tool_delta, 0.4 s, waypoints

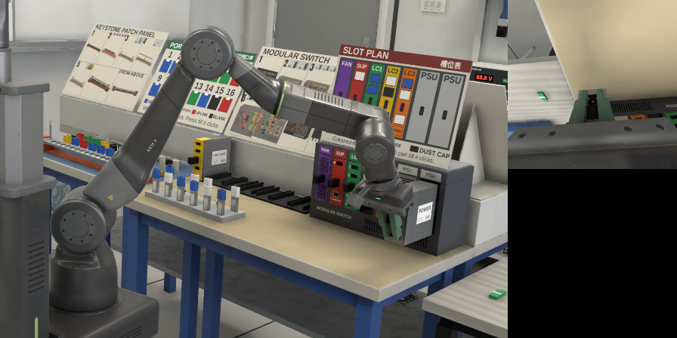R 323 495 1540, 30 89 33, -74 0 67, 14. Base. Camera 574, 2 24 97, 100 -7 0

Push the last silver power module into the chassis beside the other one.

R437500530499498500486 B500500500
